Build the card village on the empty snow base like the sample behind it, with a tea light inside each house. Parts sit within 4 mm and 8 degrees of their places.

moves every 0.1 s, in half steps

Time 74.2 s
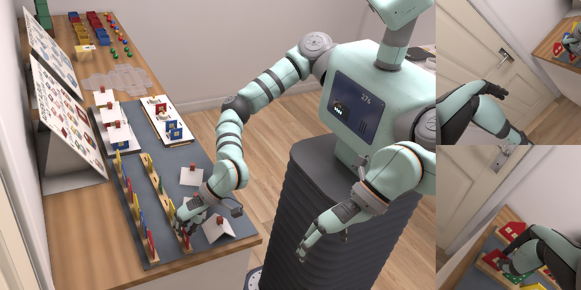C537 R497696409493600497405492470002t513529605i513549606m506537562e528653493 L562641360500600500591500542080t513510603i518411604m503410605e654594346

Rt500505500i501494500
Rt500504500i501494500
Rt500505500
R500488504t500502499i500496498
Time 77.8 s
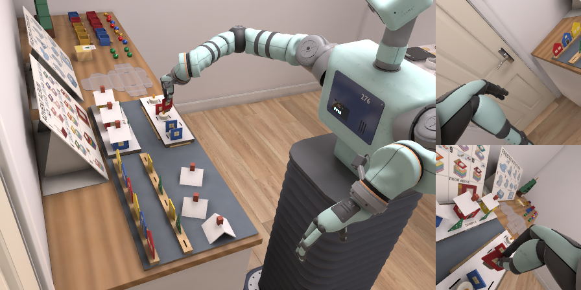C537 R471672535495600506444493583000t513531605i514542605m506537554e530629574 L562641361500600500591500542080t513510603i518411604m503410605e654594346

R487532572500536500500
R487540564502534500500
R490548554502530500500
R494550540500522502500
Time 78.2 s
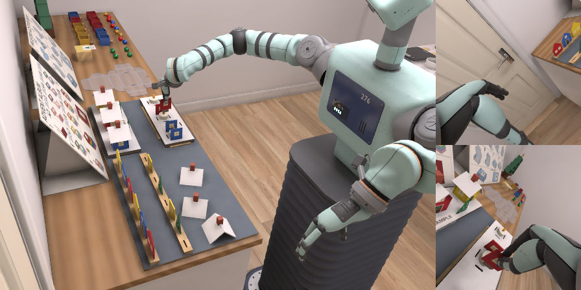C537 R468680548497600507464493593000t513531605i514542605m506537554e532631575 L562641361500600500591500542080t513510603i518411604m503410605e654594346

R499550524500514502500
R499540512e502534490
R502530504500502500500e504534490
R502516500e502522494
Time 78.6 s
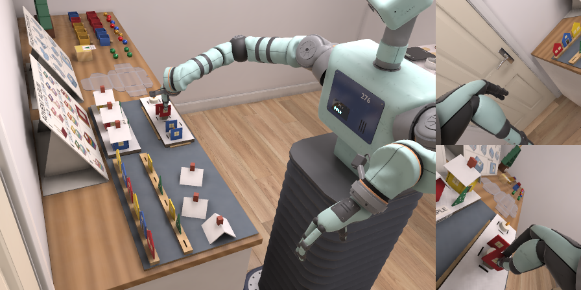C537 R468691551498600507470493595000t513532605i514542605m506537554e533638573 L562641361500600500591500542080t513510603i518411604m503410605e654594346

Re500510496
hold
hold
hold
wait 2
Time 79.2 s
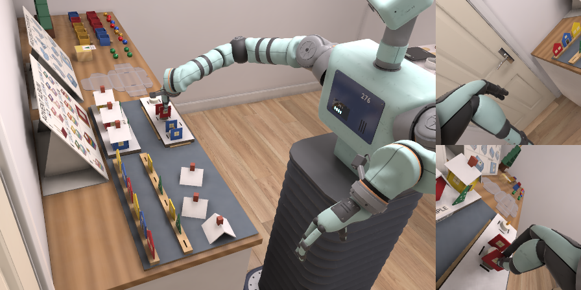C537 R468691551497600507470493595000t513532605i514543605m506537554e533639573 L562641361500600500591500542080t513510603i518411604m503410605e654594346

R504496498
hold
hold
hold
R500500500
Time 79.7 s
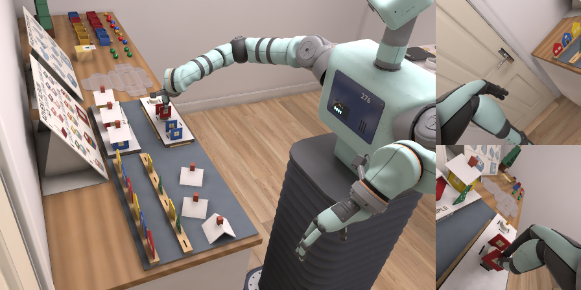C537 R468691551497600507470493595000t513532605i514543605m506537554e533639573 L562641361500600500591500542080t513510603i518411604m503410605e654594346

R500502500498500496500
R500504500
R502504502
R502504502
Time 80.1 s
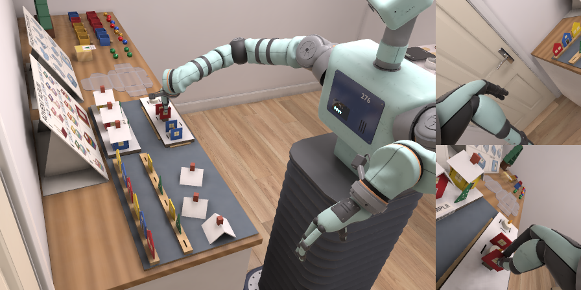C537 R468692550499600506470494595000t513532605i514543605m506537554e533639573 L562641361500600500591500542080t513510603i518411604m503410605e654594346

R502506500
R502508500
R502508500
R502508500
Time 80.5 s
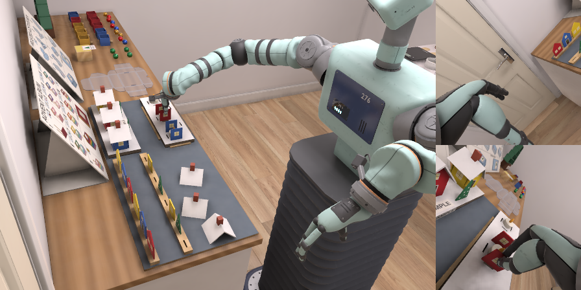C537 R468695551499600506470494595000t513532605i514543605m506537554e533641572 L562641361500600500591500542080t513510603i518411604m503410605e654594346

hold
hold
hold
Rt501506498i500497499
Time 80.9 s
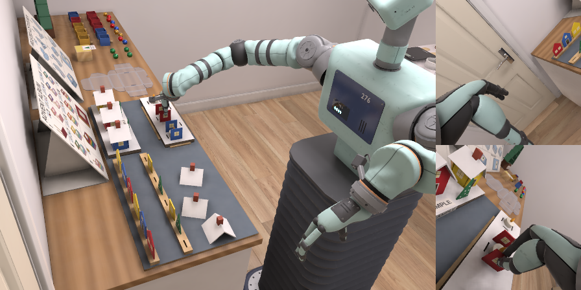C537 R468695551499600506470494595000t513532604i514543605m506537554e533641572 L562641361500600500591500542080t513510603i518411604m503410605e654594346

R502498500t500501500i500499500
Rt500499500i500501500
Rt500499500i500502501
Rt500498500i500503501
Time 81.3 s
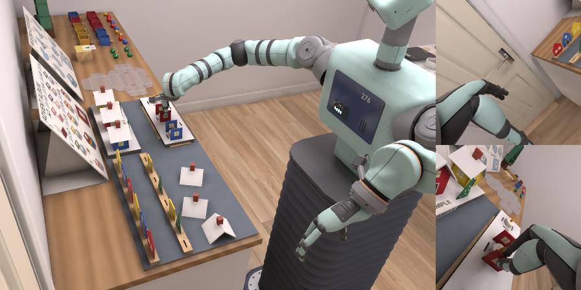C537 R468695551499600506470494595000t513530605i514543606m506537554e533641572 L562641361500600500591500542080t513510603i518411604m503410605e654594346

Rt501498500
Rt500494500i499509500m500500502
Rt500496499i499507499m500500505
Rt500498500m500499506
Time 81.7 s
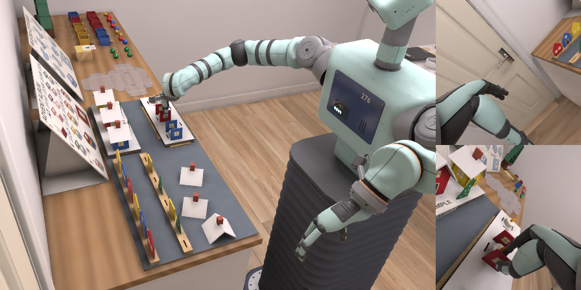C537 R468695551499600506470494595006t513526604i513551606m506537557e533641572 L562641361500600500591500542080t513510603i518411604m503410605e654594346

hold
R502492500m499499503
R502480500t500501500m499500502
R502464500
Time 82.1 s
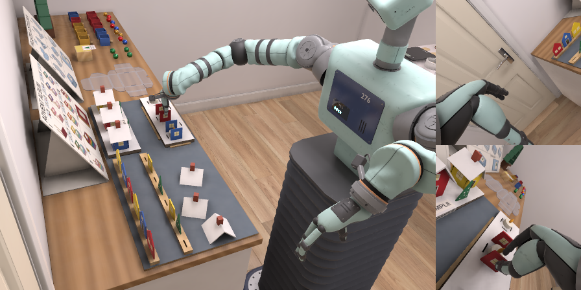C537 R468693551499600506470494595006t513526605i513553605m505536561e533640572 L562641361500600500591500542080t513510603i518411604m503410605e654594346

R502444498500496500500m500501501
R502428492500488500500
R501428478500476500500
R501434466500468500500
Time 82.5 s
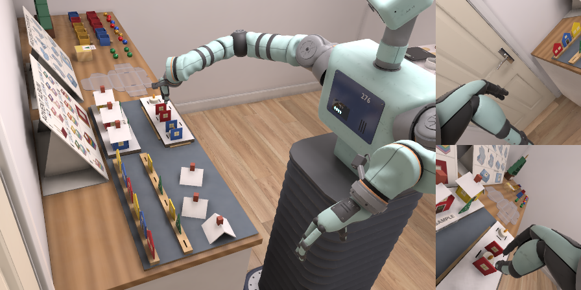C537 R468679547498600506458494590006t513526605i513553605m505537562e532633575 L562641361500600500591500542080t513510603i518411604m503410605e654594346

R500444454500464500500
R498454448500462500500
R498464442500462500500
R499472438500464500500
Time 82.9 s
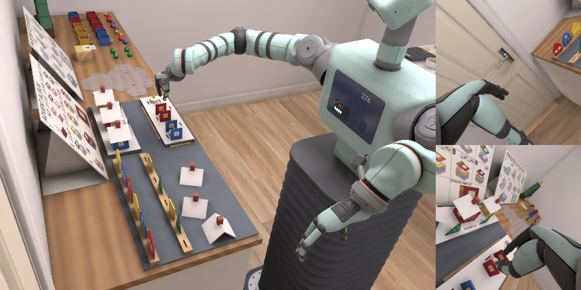C537 R467670535496600506434493575006t513526605i513553605m505537562e531631574 L562641361500600500591500542080t513510603i518411604m503410605e654594346

R499478436498464500500
R499482436498462500500e489522480
R499488436500462502500
R499492434500464502500
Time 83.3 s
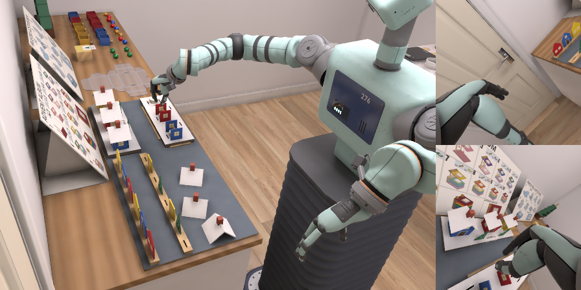C537 R466667520495600504416493553006t513526605i513553605m505537562e528634570 L562641361500600500591500542080t513510603i518411604m503410605e654594346

R499496432498464500500
R499500434498462500500
R499504434498462502500
R499506434498464502500
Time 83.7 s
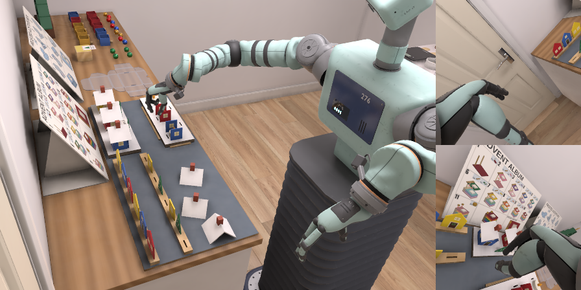C537 R465668507494600502405493531006t513526605i513553605m505537562e526639564 L562641361500600500591500542080t513510603i518411604m503410605e654594346

R499510436498462500500
R499518438500462500500
R499524440500464502500
R498528444498464502500
